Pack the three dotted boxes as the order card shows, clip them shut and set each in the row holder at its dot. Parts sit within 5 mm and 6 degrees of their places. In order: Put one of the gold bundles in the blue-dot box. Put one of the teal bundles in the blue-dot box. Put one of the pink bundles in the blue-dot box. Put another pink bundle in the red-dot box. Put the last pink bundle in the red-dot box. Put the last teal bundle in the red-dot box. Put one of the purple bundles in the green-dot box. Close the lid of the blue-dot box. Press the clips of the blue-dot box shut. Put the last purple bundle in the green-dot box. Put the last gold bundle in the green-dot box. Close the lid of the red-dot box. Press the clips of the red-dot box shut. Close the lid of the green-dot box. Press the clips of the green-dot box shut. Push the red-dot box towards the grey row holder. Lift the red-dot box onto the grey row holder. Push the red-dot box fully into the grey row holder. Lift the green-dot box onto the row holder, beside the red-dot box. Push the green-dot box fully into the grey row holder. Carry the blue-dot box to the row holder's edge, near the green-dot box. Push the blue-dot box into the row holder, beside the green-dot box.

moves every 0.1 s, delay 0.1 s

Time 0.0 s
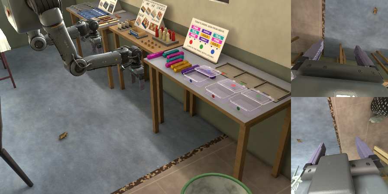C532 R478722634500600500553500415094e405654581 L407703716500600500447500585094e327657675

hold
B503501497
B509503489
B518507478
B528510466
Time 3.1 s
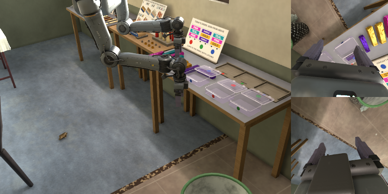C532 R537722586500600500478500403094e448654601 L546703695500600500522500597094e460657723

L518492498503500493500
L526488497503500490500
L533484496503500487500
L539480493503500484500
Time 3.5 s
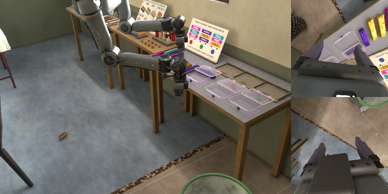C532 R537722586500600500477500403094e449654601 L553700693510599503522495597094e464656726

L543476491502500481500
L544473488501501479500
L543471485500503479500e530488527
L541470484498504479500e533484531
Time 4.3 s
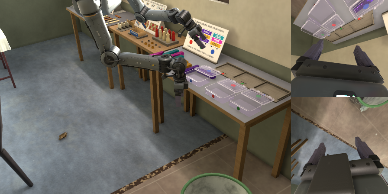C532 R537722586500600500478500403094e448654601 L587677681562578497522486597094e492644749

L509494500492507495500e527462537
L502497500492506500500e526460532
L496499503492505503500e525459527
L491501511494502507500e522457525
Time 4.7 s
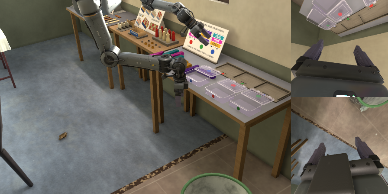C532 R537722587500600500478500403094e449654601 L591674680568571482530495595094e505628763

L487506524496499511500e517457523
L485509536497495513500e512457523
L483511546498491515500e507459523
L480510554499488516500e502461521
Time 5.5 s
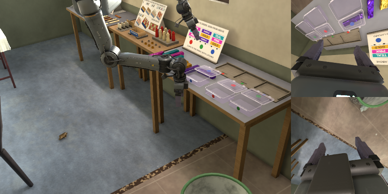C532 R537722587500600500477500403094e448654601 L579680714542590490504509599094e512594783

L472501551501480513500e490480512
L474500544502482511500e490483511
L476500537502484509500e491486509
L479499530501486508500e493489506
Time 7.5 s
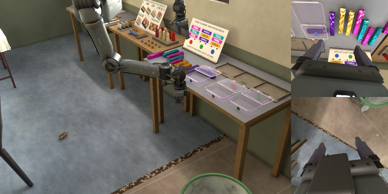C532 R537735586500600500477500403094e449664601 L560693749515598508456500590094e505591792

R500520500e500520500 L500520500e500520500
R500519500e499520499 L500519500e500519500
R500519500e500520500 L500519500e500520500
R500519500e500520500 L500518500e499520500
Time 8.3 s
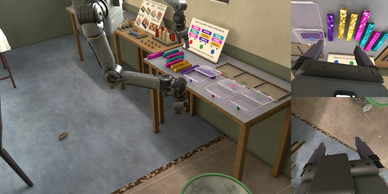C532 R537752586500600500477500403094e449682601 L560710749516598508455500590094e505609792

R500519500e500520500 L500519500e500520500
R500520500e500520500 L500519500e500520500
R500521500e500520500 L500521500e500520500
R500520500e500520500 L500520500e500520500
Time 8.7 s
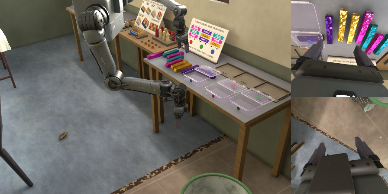C532 R537761587500600500478500403094e449691601 L560719749516598508455500590094e505617792

R500520500e500520500 L500520500e500520500
R500519500e500520500 L500519500e500519500
R500519500e500520500 L500519500e500520500
R500517500e499520500 L500517500e499519501
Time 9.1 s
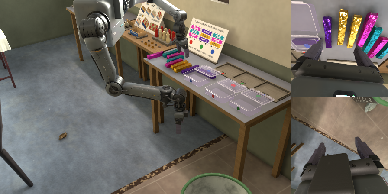C532 R537770586500600500477500403094e449699601 L560728749516598508455500590094e505626792

R500513500e499520499 L500513500e499517501
R500507500e499512499 L500507500e499510501
hold
hold
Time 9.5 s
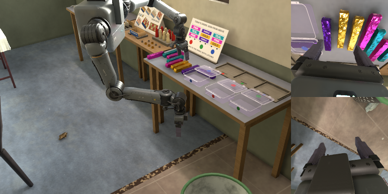C532 R537774587500600500477500403094e448707600 L560732749516598508455500590094e504633793

hold
hold
hold
L498507499500500500460
L497516498500499500460
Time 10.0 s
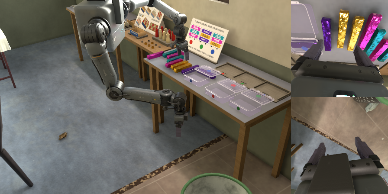C532 R537774587500600500477500403094e449707600 L560733749516598508455500590094e504633793

L495526498500496500460
L494532500500494500500
L495528501500494500460
L496520502500495500500
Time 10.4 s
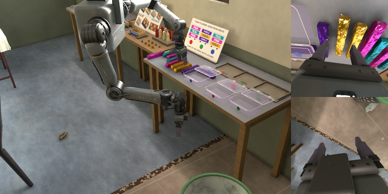C532 R537774586500600500477500403094e449707600 L558744749515599509450500587060e506637791

L499510502
hold
hold
hold
L501504501
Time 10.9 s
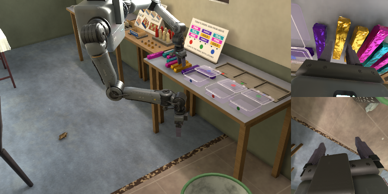C532 R537774587500600500477500403094e449707600 L557748749514599509447500585042e507639790

L502509501
L503511501499499499500
L503510502
L501506502500500500500
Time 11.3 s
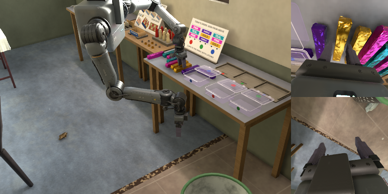C532 R537774586500600500477500403094e449707600 L558751750515598509447501585042e507640789

hold
hold
L501500500500500500487
hold
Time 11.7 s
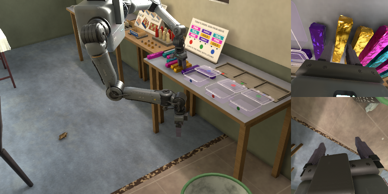C532 R537774586500600500477500403094e449707600 L559753750515598509447501585042e507641789

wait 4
L500500500500500500496
hold
hold
L500492500
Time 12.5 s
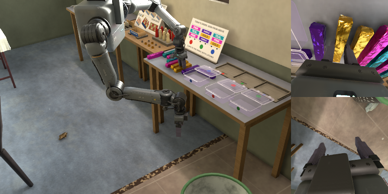C532 R537774587500600500477500403094e449707600 L559753750515599509447501585031e508641789

L500481499
L501467497
L503459495500501500500e497483505
L505468490498506500500
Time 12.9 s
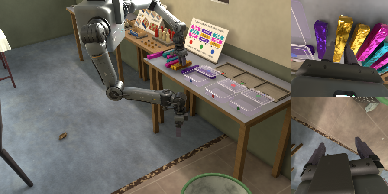C532 R537774586500600500477500403094e449707600 L559745749515598509447501585031e506638790

L506483487496512501500
L506493486495515501500
L506497487494516501500
R500500500 L506499486494517501500
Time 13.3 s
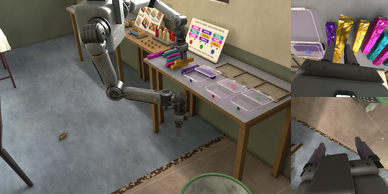C532 R537774586500600500477500403094e449707600 L561735744515599502460505592031e505634791

L506500484494518501500
L507500482494518501500
L508500482494517500500
L508500482494517500500
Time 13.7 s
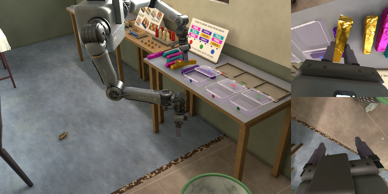C532 R537774586500600500477500403094e448707600 L563735737511599489486513598031e507635790

L507500483495517501500
L507499483495517501500
L507499482494517501500
L506500483494517501500
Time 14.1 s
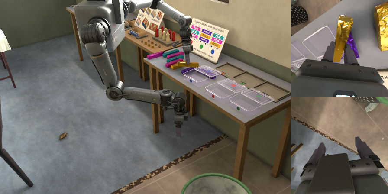C532 R537774586500600500477500403094e448707600 L566735729506597479512521597031e511636787

L506500483494517500500
L506500483494517500500e515499488
L507500483494517501500
L507499483494517501500
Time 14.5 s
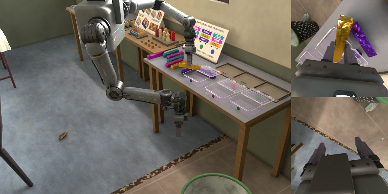C532 R537774586500600500477500403094e448707600 L568735722498595469536530589031e516637782

L506500483495516501500
L506500483495517501500
L506499484494517501500
L506499484494516500500
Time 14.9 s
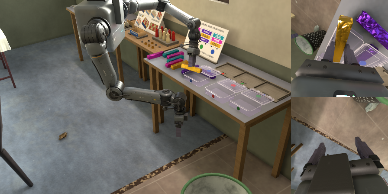C532 R537774586500600500477500403094e448707600 L571735714487592463557537573031e523637774

L505500486495515500500
L504500489497512501500
L504499492498508501500
L502499497499504500500
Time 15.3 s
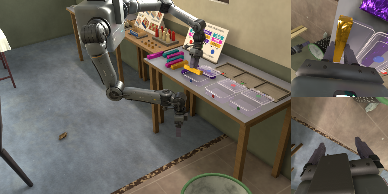C532 R537774586500600500477500403094e448707600 L573735708477589460571543556031e529638765

L500500500
hold
hold
L502506496
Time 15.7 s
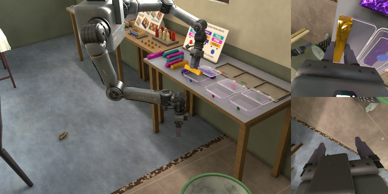C532 R537774587500600500478500403094e448707600 L573735707476589461573544553031e530638763

L504513493
L503520492
L502524493
L500524496500500500500
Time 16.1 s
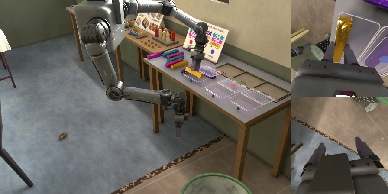C532 R537774586500600500477500403094e448707600 L574740704475589461573544553031e532641759

L499520498
L499515499
L499511500500500500510
L500506500500500500505
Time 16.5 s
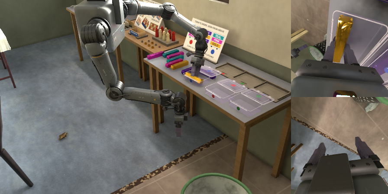C532 R537774586500600500477500403094e448707600 L574749703475588461573544553031e533646755

L500502500
hold
hold
hold
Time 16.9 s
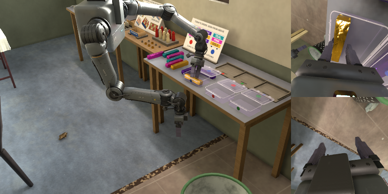C532 R537774586500600500477500403094e448707600 L574751703475588460573544553041e533647754

hold
hold
L499496500
L498493499
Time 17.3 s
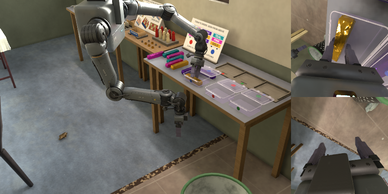C532 R537774586500600500477500403094e448707600 L574751703475588461573544553036e533647754

L496494497
L493497495
L494496495
L498494498
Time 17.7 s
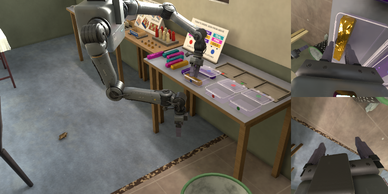C532 R537774586500600500477500403094e448707600 L572749702475589461573544553036e532646757

L499489503e500491506
L497484507500500500505e496487512
L494480517500499500500
L491479527501497500500
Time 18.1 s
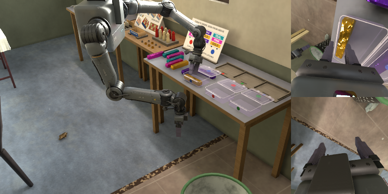C532 R537774586500600500477500403094e448707600 L571743703476589460573544553036e531643760

L490487533503491500500
L489496535505486499500
L487501540506484499500
L486501546506483499500
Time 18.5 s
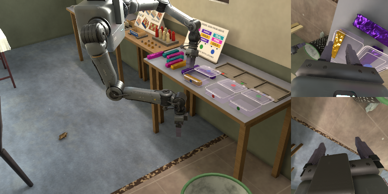C532 R537774586500600500478500403094e449707600 L567738719483591462564539566041e523639774

L486501549506483499500
L486501550506483499500
L485502549506483499500
L486501549506483498500
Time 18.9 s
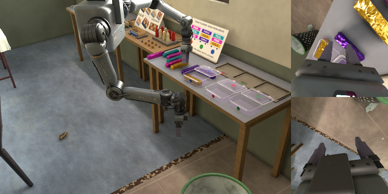C532 R537774587500600500478500403094e449707600 L561739740494595468544531584041e509636789

L485501549506483498500
L485501549506483499500
L485501550506484499500
L486501550506484499500
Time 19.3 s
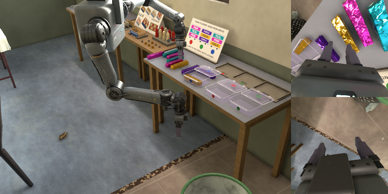C532 R537774587500600500477500403094e449707600 L556739762504597476522522595041e495633798

L485501550506483499500
L485501549506483498500
L485501550506483498500
L485501550506483499500
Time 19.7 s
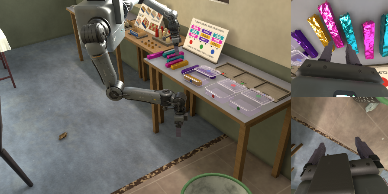C532 R537774586500600500477500403094e449707600 L550740785511599487497513599041e484629803

L484500550506484499500
Re500500501 L485500549506484499500e482497504
L486501545506483499500
L489502538506483498500
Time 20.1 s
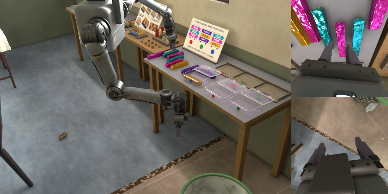C532 R537774586500600500477500403094e449707601 L545740807515599499472505596041e476626805

L488509532505486499500
L489515527503489500500
L493517518501492500500
L496516509500494500500
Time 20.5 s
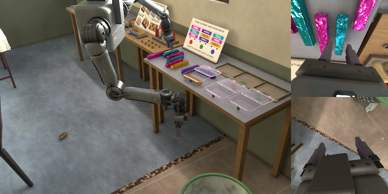C532 R537774586500600500477500403094e449707601 L540745821515599508453500589041e474626806

L499510503
L499503501
hold
hold
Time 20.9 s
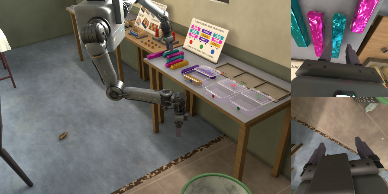C532 R537774586500600500477500403094e449707601 L540748822515599508450500587041e476627805

L502500497500499500500
L503501495500498500500
L504501494500498500500
L503501495501498500500
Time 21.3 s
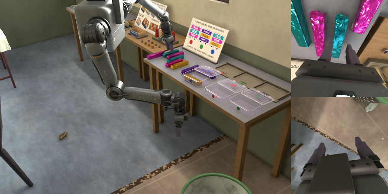C532 R537774586500600500477500403094e449707601 L540748821515599508449500586041e477627805

L502505497
L500509499500499500500
L500510500
L500509500
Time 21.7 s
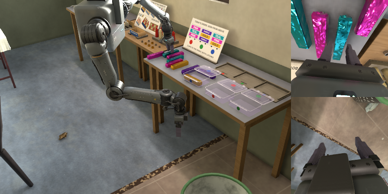C532 R537774586500600500477500403094e449707601 L541751820515598509447500585041e479628804

L500506500
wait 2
L499500500500500500488
hold
L500500500
hold
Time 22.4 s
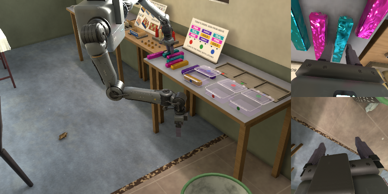C532 R537774586500600500477500403094e449707601 L541753819515598509447500585041e480629804

hold
hold
L500500500500500500496
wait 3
L500492500
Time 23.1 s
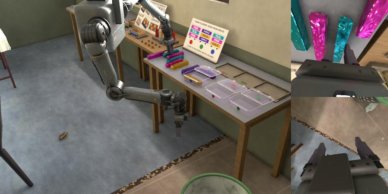C532 R537774586500600500477500403094e449707601 L541753819515598509447500585031e480629804

L500481499
L502467497
L503458493500501500500
L506466486502505500500
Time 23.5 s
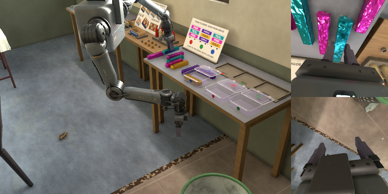C532 R537774586500600500477500403094e449707601 L541742818515598509447500585031e475626805

L510482478503510500500
R500500499 L514493467504515499500
L517498460505517499500
L517500458506517499500
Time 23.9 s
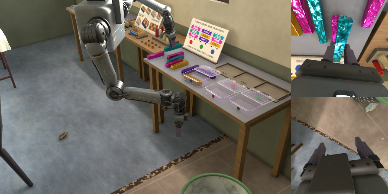C532 R537774586500600500477500403094e449707601 L546735807518598512463496593031e472624806

L518500457506517499500
L518500456506518499500
L518500456505518499500
L518500456505517499500
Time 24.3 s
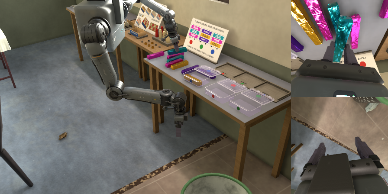C532 R537774586500600500477500403094e449707601 L553735787524596515488487598031e479627804

L518500456506517500500
L517500456506517500500
L518500456506517499500
L518500456506518499500e531507487
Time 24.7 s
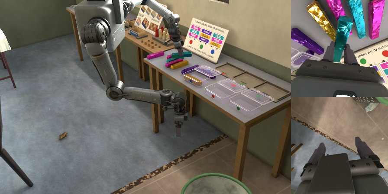C532 R537774586500600500477500403094e449707601 L560735768529594517514479597031e490631800

L518500456506518499500
L519499457505517499500
L517500456505517499500
L517500456506517499500
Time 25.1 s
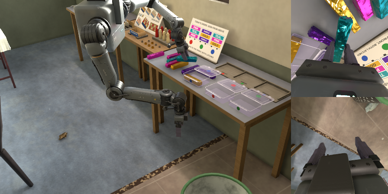C532 R537774586500600500477500403094e449707601 L567735748535592516538470587031e504635793

L518500456506517499500
L519499456506517499500e531505474
L518499456506517499500e531502471
L517500457506517499500
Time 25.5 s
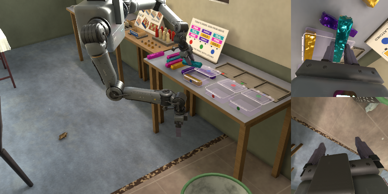C532 R537774586500600500477500403094e449707601 L574735728541590514559462571031e517638781

L516500459505516499500
L512500468503512499500
L508499479502508500500
L503500491501504500500
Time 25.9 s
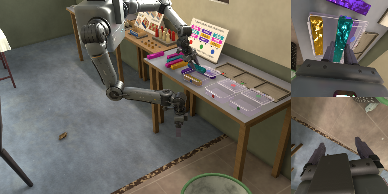C532 R537774586500600500477500403094e449707601 L579735712545589511572457555031e526640769

L501500498
hold
hold
L503505497
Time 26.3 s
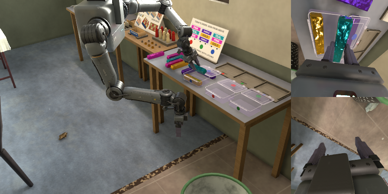C532 R537774586500600500478500403094e449707601 L579735711545589511573457553031e527640767

L506513495501500500500
L506520495
L506524497
L504524500
